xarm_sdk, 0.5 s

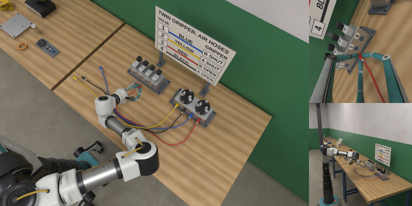R 655 -42 948, 81 4 -59, -59 -3 -81, 12, tips 0 -12 198, 11 6 198, -11 6 199. Camera 319 -464 1998, 29 25 -92, 67 -74 1
arm.set_servo_cartesian([655.4, -41.7, 947.7, -126.2, 0.1, -87.2])
arm.set_gripper_position(57)
arm.move_thumb(0.0, -11.9, 197.8)
arm.move_index(10.8, 6.0, 198.5)
arm.move_middle(-10.9, 5.7, 198.5)

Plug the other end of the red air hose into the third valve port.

arm.set_servo_cartesian([677.9, -41.8, 929.4, -125.8, 0.1, -83.1])
arm.set_gripper_position(0)
arm.move_thumb(0.0, -8.2, 196.7)
arm.move_index(-1.8, 1.7, 193.6)
arm.move_middle(2.2, 2.7, 193.7)
